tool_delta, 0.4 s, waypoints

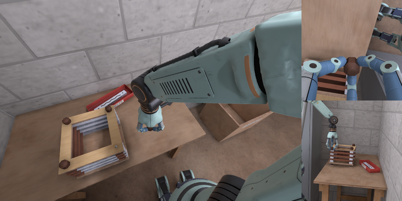R -2 484 229, 0 100 1, 5 1 -100, 24, tips 0 -20 146, 17 10 146, -17 10 145. Base. Head -13 53. Camera 681, 0 80 61, 100 0 0

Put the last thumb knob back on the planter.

R411537474500498432486t500508497i488493494m511494495 B500500500
